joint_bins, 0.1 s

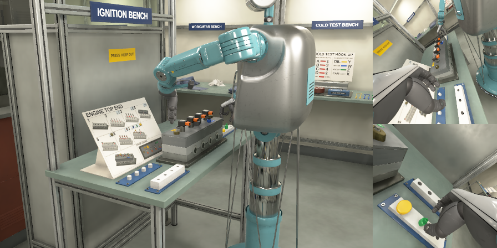R joints 44 80 -91 112 8 -33 83, 358 -393 85, 0 0 -100, 100 0 0, 20, tips 16 23 124, 16 71 126, 6 43 74. L joints 79 108 -95 122 118 -51 -62, 270 397 265, 0 0 -100, -50 87 0, 32, tips 16 -23 124, 24 -70 125, 6 -70 125. Torso joints 451. Base. Camera -383 1492 572, 46 -85 -25, -88 -47 0

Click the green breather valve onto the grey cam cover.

123 123 128 121 120 130 134 52 128 128 128 128 128 128 128 128 128 128 128 128 128 128 128 128 85 128 128 128 128 128 128 128 128 128 128 128 128 128
